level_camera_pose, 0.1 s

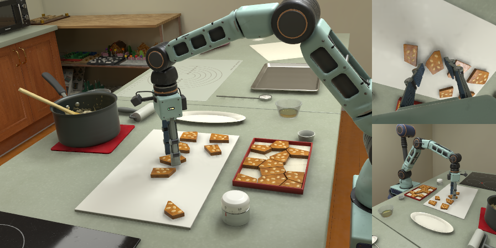R -82 537 1052, 0 100 0, -27 0 96, 64. Base. Camera 574, -3 39 92, 100 8 0
R480634513500600500473500596064 B500500500

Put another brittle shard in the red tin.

R480634513500600500473500596048
